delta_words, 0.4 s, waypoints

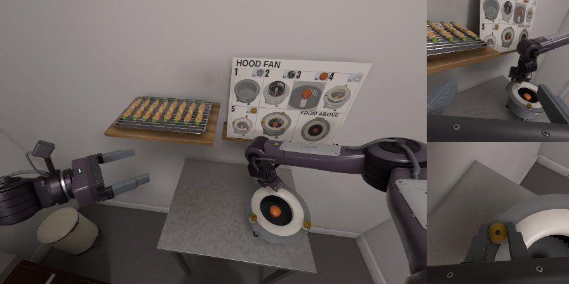R 263 618 392, 50 82 30, 51 0 -86, 24. L -193 329 257, 80 22 56, 60 -14 -79, 110. Base. Head 0 44. Camera 775, 0 70 72, 100 0 0

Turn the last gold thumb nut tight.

R near 1 tipnear 1 open 10 L left 1 B500500500
